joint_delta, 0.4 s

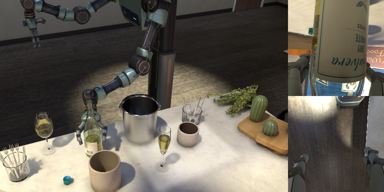R joints 57 0 58 0 -116 -90, 657 -237 1044, 0 0 -100, 0 100 0, 126, tips 0 -75 146, 12 74 147, -12 74 147. L joints 22 12 55 -64 -63 7, 582 564 867, 28 91 -31, -96 29 -3, 87, tips 0 53 145, 12 -51 146, -12 -52 146. Torso joints 770. Camera 838 1494 1717, -40 -73 -55, -88 47 3

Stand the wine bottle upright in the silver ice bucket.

R500500499500500500500 L467491640492429414498t500499500i500499500m500501500
